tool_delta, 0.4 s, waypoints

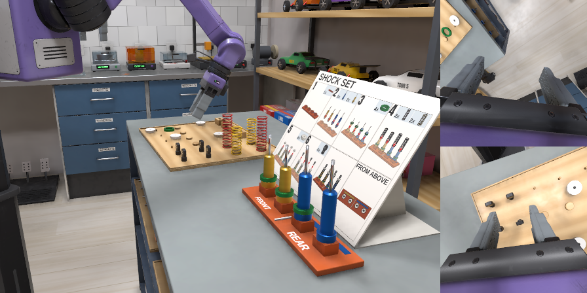R -71 264 1139, -49 87 -10, -19 0 98, 52. L -464 67 1484, 0 100 0, -88 0 48, 94. Base. Camera 1220, 0 31 95, 100 0 0

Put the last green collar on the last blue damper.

R520664551488500521500 L500500500 B500500500
